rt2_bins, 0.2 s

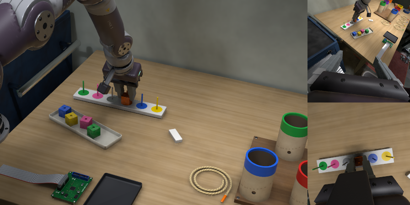R 617 -333 45, 41 -5 -91, -11 -99 0, 24. L 373 47 176, 32 -73 -60, -91 -42 2, 94. Camera -555 -598 782, 83 13 -54, 19 -98 6

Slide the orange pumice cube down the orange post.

0 128 128 128 128 128 128 202 128 128 128 128 128 128 0
